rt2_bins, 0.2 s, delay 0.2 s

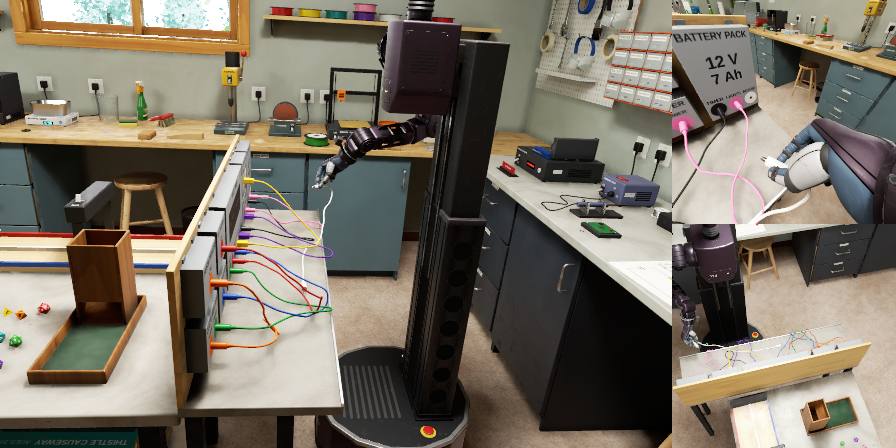R 270 -193 129, 41 41 -82, 50 -85 -17, 1, tips 16 31 104, 13 51 105, 6 38 54, -9 36 48, -19 35 44. Base. Camera 353 1319 611, -9 -92 -38, -100 7 6

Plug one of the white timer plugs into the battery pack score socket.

0 138 121 125 134 130 120 255 128 128 128 128 128 128 128 128 128 128 128 128 128 128 128 128 128 128
